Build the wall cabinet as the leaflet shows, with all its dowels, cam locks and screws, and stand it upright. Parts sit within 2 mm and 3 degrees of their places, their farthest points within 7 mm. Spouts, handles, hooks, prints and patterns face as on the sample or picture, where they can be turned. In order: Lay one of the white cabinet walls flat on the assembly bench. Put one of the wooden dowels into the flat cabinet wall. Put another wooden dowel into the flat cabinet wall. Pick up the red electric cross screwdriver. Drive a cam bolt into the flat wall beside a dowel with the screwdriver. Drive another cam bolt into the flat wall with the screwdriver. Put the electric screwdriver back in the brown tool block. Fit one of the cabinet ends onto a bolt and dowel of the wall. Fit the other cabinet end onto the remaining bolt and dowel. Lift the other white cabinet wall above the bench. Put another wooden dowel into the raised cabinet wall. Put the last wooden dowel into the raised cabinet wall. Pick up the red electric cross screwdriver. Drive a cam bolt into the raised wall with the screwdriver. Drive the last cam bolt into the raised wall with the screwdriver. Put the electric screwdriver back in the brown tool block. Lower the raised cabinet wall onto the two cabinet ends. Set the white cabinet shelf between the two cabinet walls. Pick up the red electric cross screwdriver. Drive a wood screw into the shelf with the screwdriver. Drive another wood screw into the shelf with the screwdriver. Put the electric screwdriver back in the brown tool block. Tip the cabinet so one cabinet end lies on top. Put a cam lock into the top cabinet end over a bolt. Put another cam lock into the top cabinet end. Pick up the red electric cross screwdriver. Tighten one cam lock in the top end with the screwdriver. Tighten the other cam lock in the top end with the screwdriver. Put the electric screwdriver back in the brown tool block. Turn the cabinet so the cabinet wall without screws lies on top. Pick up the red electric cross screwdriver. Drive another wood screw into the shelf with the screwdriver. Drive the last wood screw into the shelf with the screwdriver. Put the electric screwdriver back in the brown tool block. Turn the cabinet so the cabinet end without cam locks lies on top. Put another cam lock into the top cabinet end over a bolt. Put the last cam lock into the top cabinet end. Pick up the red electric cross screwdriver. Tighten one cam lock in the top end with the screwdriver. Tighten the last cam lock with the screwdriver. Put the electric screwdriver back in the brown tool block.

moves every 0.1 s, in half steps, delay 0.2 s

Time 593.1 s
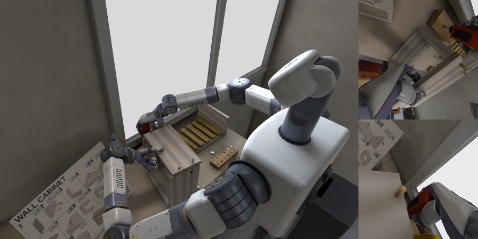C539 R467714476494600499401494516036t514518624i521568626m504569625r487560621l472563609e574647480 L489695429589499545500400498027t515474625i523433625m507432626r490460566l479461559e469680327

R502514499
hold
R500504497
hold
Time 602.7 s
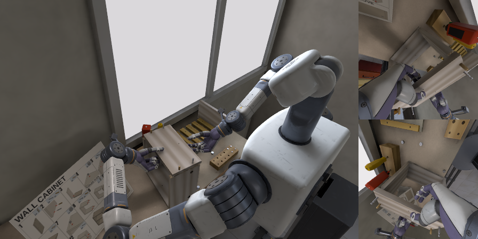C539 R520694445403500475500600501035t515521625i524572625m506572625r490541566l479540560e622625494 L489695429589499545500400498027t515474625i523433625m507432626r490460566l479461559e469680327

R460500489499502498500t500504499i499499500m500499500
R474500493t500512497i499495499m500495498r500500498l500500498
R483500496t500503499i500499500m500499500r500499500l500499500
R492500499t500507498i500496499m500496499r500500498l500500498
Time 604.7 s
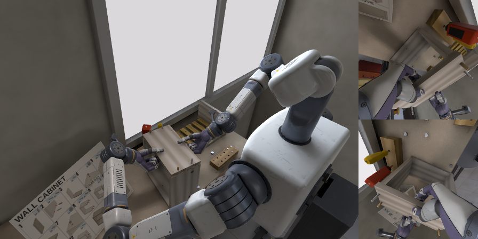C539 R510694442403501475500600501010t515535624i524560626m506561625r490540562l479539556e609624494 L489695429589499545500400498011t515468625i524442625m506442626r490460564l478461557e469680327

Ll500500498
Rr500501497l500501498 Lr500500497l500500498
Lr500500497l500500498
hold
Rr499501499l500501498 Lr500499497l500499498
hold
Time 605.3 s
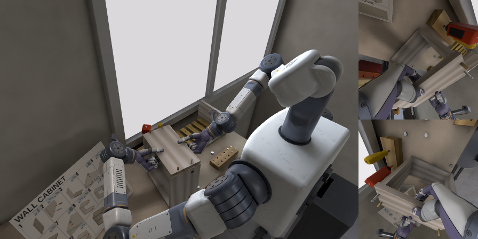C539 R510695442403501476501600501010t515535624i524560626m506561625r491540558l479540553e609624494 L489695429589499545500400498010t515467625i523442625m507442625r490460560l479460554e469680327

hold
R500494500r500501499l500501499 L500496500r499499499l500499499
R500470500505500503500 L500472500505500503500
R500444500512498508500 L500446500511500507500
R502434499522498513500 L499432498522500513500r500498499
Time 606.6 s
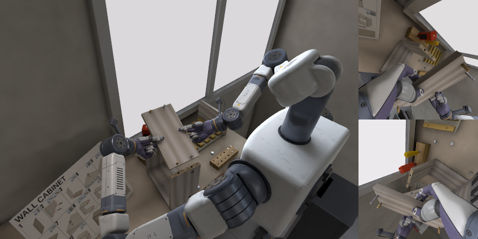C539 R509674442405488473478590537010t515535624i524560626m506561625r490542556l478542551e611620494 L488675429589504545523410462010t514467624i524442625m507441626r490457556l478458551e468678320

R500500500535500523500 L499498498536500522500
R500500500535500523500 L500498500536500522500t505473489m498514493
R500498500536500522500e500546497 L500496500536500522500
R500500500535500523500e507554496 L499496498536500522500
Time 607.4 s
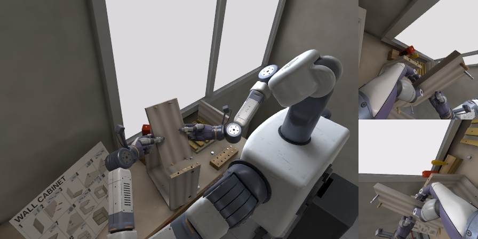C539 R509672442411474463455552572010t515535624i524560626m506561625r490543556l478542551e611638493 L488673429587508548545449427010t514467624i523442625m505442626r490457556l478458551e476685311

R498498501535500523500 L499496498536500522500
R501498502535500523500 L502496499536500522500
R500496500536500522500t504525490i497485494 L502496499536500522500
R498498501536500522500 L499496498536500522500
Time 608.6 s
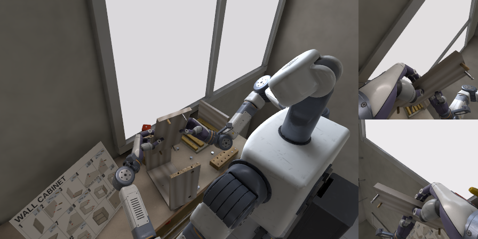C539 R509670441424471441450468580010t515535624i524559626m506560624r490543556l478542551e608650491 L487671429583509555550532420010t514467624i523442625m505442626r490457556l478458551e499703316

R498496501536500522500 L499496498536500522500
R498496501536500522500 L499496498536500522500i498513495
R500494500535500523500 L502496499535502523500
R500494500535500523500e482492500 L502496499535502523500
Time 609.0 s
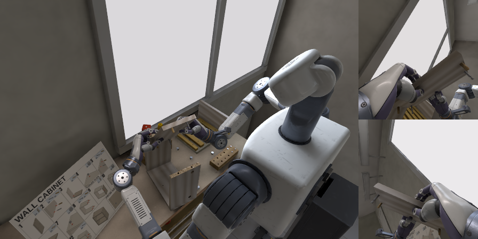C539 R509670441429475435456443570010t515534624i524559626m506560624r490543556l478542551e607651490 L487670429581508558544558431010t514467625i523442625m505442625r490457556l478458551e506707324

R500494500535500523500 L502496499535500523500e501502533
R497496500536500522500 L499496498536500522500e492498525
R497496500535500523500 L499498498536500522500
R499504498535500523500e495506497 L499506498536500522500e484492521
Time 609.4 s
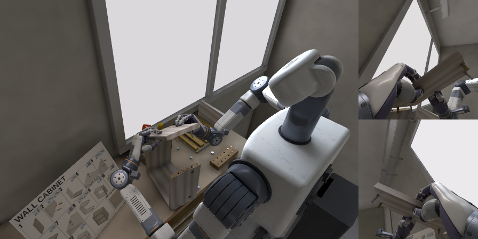C539 R509669441432481429467422553010t515534624i524559626m506560624r490543556l478542551e604650490 L487670429580506559533578447010t514467625i524442625m505442625r490457556l478458551e509709332

R500514500535500523500 L502516499535500523500
R500532500536502522500t505525490m500490496 L502534499535500523500e488494526
R500544500535500523500 L502546499535500523500
R500552500532500520500 L500552500532500520500
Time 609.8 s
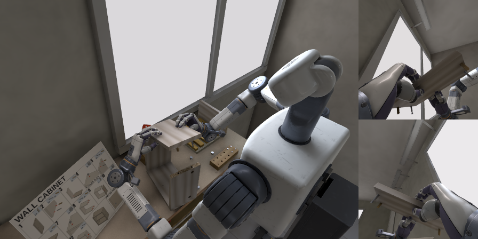C539 R508671441435488425480407532010t516534624i524559626m506560624r490543556l478542551e602650490 L487671428580504560519593469010t514467625i524442625m505442625r490457556l478458551e506708337

R500548500528500518500 L499548498528500518500
R500536500522500513500 L499538498522502513500
R502526499516500510500 L502526499516502510500
R502516499511500507500 L502518499512500508500e488494507
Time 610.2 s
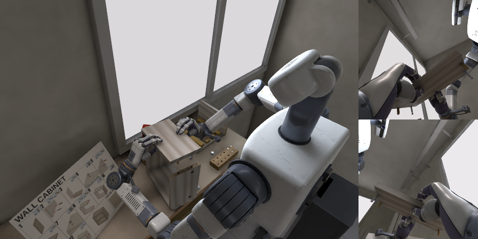C539 R508680441435496424494401510010t516534624i524559626m507560625r490543556l478542551e597654488 L487680428579501561506599490010t514467625i524442625m505442625r490457556l478458551e506707343

R502514499509500505500 L502516499508500506500t503473489m501513494e486494499
R500508500505500503500 L499510498504500505500
hold
R500500500
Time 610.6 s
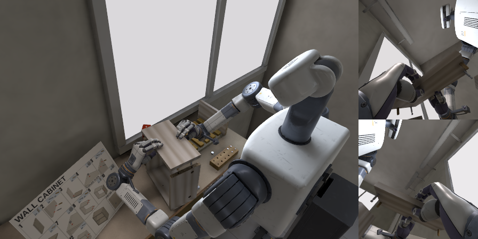C539 R509685441436499423499400501010t517534624i524559626m507560625r490543556l478542551e595656486 L487685428579500561501600500010t515467625i524442625m505442625r490457556l478458551e504706346

Lm498512495
hold
R503500500 L503500500
R504504502498502501500 L504502502498502501500
R507506502497502503500 L507504505
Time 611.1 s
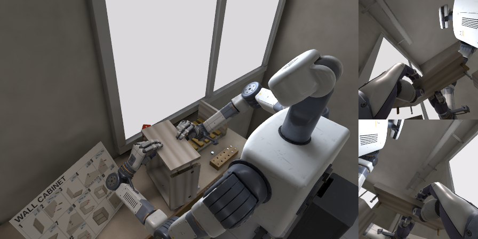C539 R508685441436500423500400500010t516534624i524559626m507560625r490543556l478542551e594656486 L487685428579500561500600500010t515467625i524442625m507442626r490457556l478458551e503705346

R508508504497502503500 L508504506497502503500
R508506504
L504500502
hold
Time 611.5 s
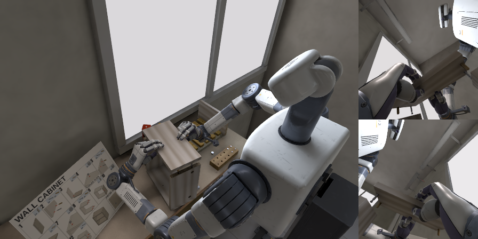C539 R510687442435498424501400502010t516534624i524559626m507560625r490543556l478542551e595657486 L488686429580502560499600499010t515467625i524442625m506442626r490457556l478458551e503705346

hold
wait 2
R500498500499500498500 L499502498
R499500498 L499502498502500499500
L499504498
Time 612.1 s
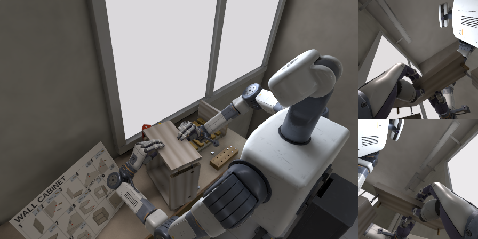C539 R510687442435498424501400502010t516534624i524559626m507560625r490543556l478542551e595658486 L488686429580502560498600499010t515467625i524442625m506442626r490457556l478458551e503705346

R500502497 L500504497
R502504499 L502504499
L502504499
R500504500 L500504500
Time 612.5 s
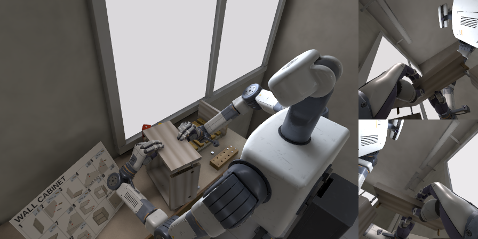C539 R510687441435498424500400502010t516534624i524559626m507560625r490543556l478542551e595658486 L488687429580501560499600499010t515467625i524442625m506442626r490457556l478458551e503705346

R500504500 L500504500e491496492
R500504500 L500504500e485496489
R500504500 L500506500e487496487
hold
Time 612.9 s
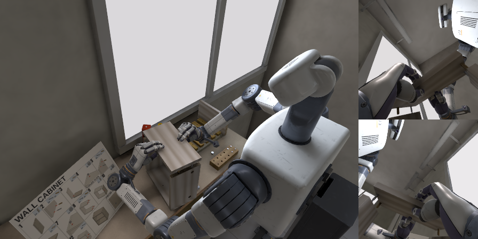C539 R510688442435498424500400502010t516534624i524559626m507560625r490543556l478542551e595659485 L488688429580501560499600499010t515467625i524442625m506442626r490457556l478458551e503705346

hold
hold
R500502500 L500502500498500501500
R500506500
L500504500498500501500
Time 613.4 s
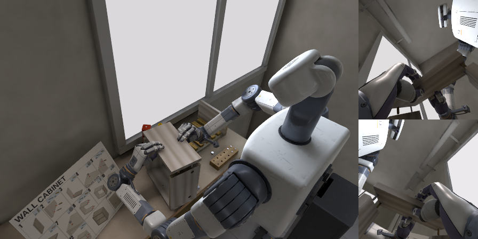C539 R510689442435498424500400502010t516534624i524559626m507560625r490543556l478542551e595659485 L488689429580501560499600499010t515467625i524442625m506442626r490457556l478458551e501705345

R501504502 L500504500
R500504500e507514496 L500504500
R500506500e512518495 L500504500
R501506502 L500504500
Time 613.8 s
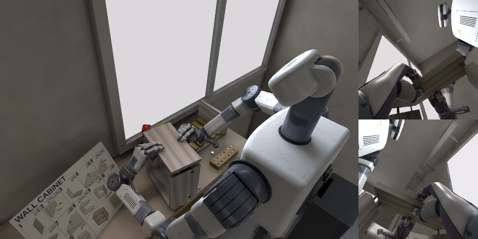C539 R510690442435498424501400502010t516534624i524559626m507560625r490543556l478542551e595660485 L488689429580502560499600498010t515467625i524442625m506442626r490457556l478458551e501705344

R501506502 L500506500
R500506500 L500506500
R500506500t503525490 L500506500i497514495m499513494
hold
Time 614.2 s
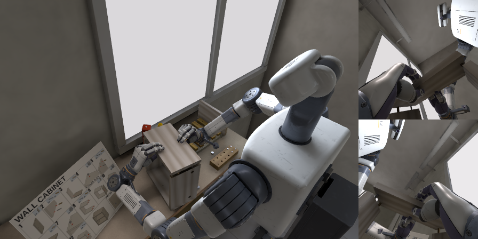C539 R510691442435498424501400502010t516534624i525559626m507560625r490543556l478542551e596662484 L488690429580502560498600499010t514467625i524442625m507442626r490457556l478458551e501705345

hold
hold
R498506501t505536482i495479491m498484492 L500506500t506463482i497520491m498519490
R498510501t506541477i495476489m498481490 L500510500t507457476i496523488m498522487
R498512501t507542476i496475488m498480489 L500512500m497521488
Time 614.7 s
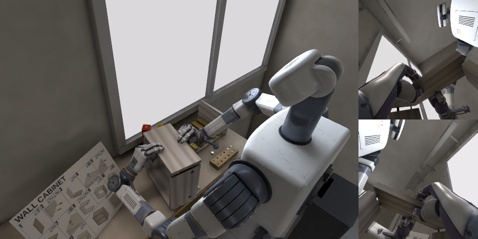C539 R510691442435498424501400502010t516535624i525560626m507560625r490543556l478542551e596663484 L488691429580502560498600499010t514467625i523442625m507442626r490457556l478458551e501705345

R497512503m499479489 L500514500t506456475i495523488
R498514501500500500500i496474488 L498516501t506457476m497522488
R500516500 L498516501m499523487
R500516500 L498516501
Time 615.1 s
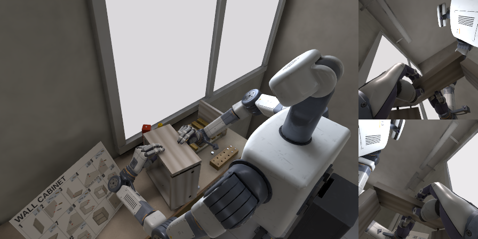C539 R510693442435497424501400503009t517536624i526559626m508560625r490543556l478542551e595664483 L488692429580502560499600499009t515466624i525442625m506441626r490457556l478458551e501704345

R498518501 L497518503
R498520501 L497520503
R497522503 L497522503t507460477m499525485
R497522503t506540477i495472486m501477487 L497522503
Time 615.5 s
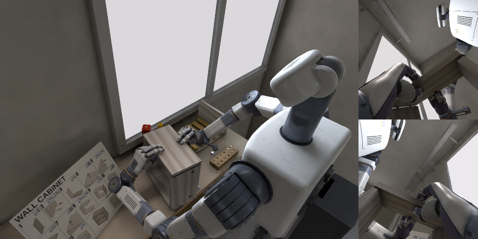C539 R510694441435497424502400503009t516537624i524561626m504561626r490543556l478542551e594665482 L488693429580501560499600500009t514464624i522441625m506440626r490457556l478458551e501704346

R497524503 L497524503
R497526503 L497526503
R497526503t505538478 L495526504t506460476i498524489m499526486
R497528503t505539476i495473488m499476487 L495528504
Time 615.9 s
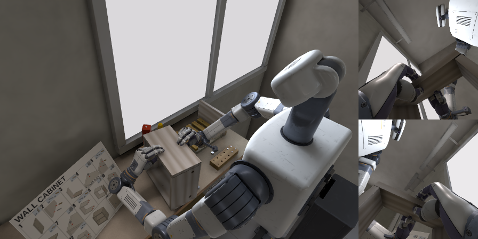C539 R510695441435496424503400503009t516538624i524562626m506562626r490543556l478542551e594666481 L489695429580501560499600500009t515463624i522439626m506439626r490457556l478458551e501704347

R497530503 L495530504
R497532503 L495532504
R497536503 L495534504
R497538503 L497536503
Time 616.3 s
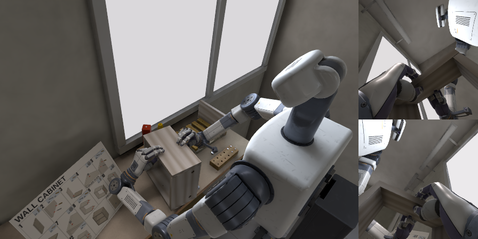C539 R510696442435495424503400503009t516540623i526564627m504564626r490543556l478542551e593668480 L489696429580500560499600501009t515460623i522436626m506436627r490457556l478458551e501704348

R497540503 L497538503
R497542503 L497538505
R497544503 L497540505t506468479m499533483
R497542503
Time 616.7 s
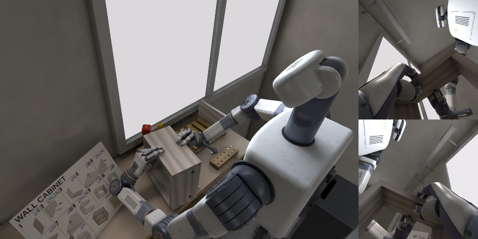C539 R510697442434494425504400503009t516542622i527566627m503566627r490543557l478542551e592669480 L488697429580500561499600502009t515456622i522432627m506432628r490457556l478458551e500703349

Rt504531480
hold
hold
R497528500t503526484i491467488m502470486 L498526504t504475485i498533489m499534485
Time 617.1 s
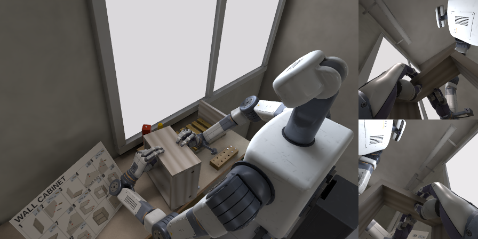C539 R510698442434494425505400504009t517547621i528571628m503571628r490543557l478542550e592670479 L488698429580499561499600502009t516453620i522429627m506429629r490457556l478458551e500703349

R497520500t503523486i492469489m502472487 L500518503t504478487i498531490m499533486
R499512498t502522488i491470490m499473488 L501512504t503479488i495530490m499531486
R502506496t500521488i490472491m497474489 L501506502t502480489i492528491m500530487
R500500497t502520489m502475490 L501502502t503481490i496527491m500529488
R499500498i495474492m502477491 L500502503i497525492m501526489
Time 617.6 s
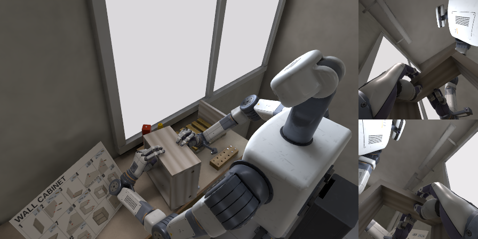C539 R510698442434495425503400504009t517545622i527570628m503570628r490543556l478542550e593669480 L488698429580500560499600501010t516455621i525430628m505430629r490457556l478458551e501704348

R499502498t503522489i496477492m501480491 Li497522493m504523490
Ri496479493m501482492 Lt504478489i497520493
Rt502523489i496480493 Lm498522491
hold
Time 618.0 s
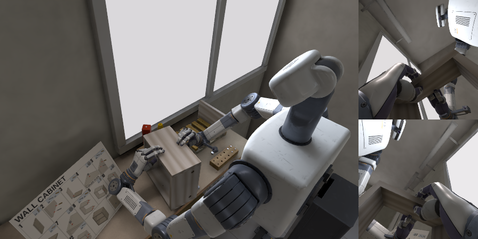C539 R510697442435496424502400503010t516541623i526566627m506566627r490543556l478542550e595667481 L488696429580501560499600500010t516459622i525434627m507434628r490457556l478458551e501704347

Lt502476488m498521491
R499504498 L501506502
R499502498 L501504502
R496498498502496499500 L502500499498498501500t502478490i496519494
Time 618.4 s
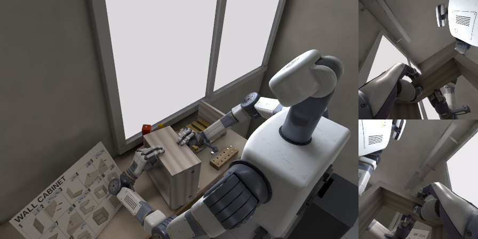C539 R510697442435497424501400503010t517541623i526566627m507566627r490543556l478542550e595667481 L488696429580501560499600499010t516459622i525434627m507434628r490457556l478458551e501704347

R492496499500494500500t503523489i496481494 L499498496498494501500
R487496500500492500500 L496498495498492501500
R483496498500490500500i496483494m499485493 L494500492500490500500e503504479
R479498499500488500500 L491500489500490500500t503476489i497516495m498518492
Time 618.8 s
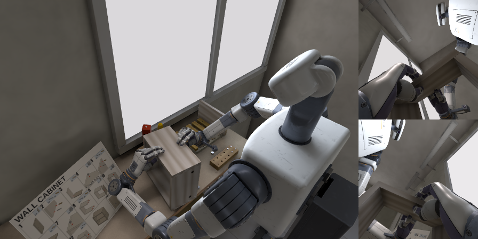C539 R509696442436497423501400503010t517540623i526564627m507565627r490543556l478542550e594667481 L488696429578502562498600498010t516461623i525436627m508436628r490457556l478458551e502705345

R475498498500486500500 L490500488500488500500
R475498498500484500500 L490502488500486500500
R477498498500484500500 L491502489500486500500
R479498497500486500500 L494502490500488500500t503475488
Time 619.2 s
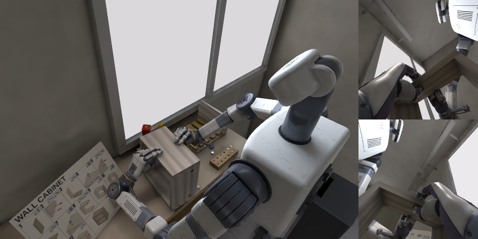C539 R506696442442497418501400503010t517539623i526564627m507564627r490543556l478542550e589667479 L486696427573502568499600498010t516461623i525436627m508436628r490457556l478458551e503706341

R482498497500490500500t502525488i496485495m499485494 L495500491500490500500
R485498497500492500500 L495502494500492500500
R486498496500492500500 L496502495500494500500
R490500498 L497502497
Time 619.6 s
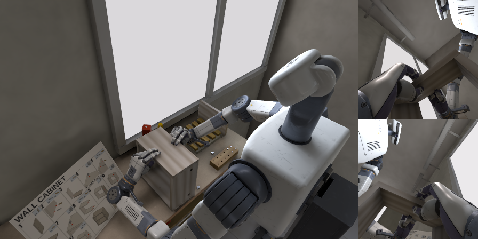C539 R503696442449498414500400502010t517539623i526564627m507564627r490543556l478542550e583668476 L484696425567503574499600498010t516461623i525436627m508436628r490457556l478458551e505707338

R493502498 L499504498
Lt504474488
R497502497t503526487m499486494
hold
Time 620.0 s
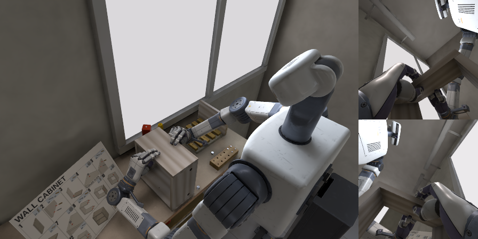C539 R502696442451498413501400502010t517539623i526564627m506564627r490543556l478542550e580669474 L483696425566502575499600498010t516461623i525436627m508436628r490457556l478458551e506708337

hold
L499500498
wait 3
Ri497485496
Lt505474487i497515495
hold
hold
Rt502519491i498490497m499490496 L500502500t503481492i497511497m498513495
R499500498500500500500t500506498i499497499m500497499 Lt501494498i499503499m499504499
Rt500499500i500501500m500501500 L501502502t500501500i500499500m500499500
Rt500497500i500503500m500503500 Lt500504500i500497499m501497499
R500498500t500494500i500506499m500505499r500500501 Lt500506500i500496499m501495499
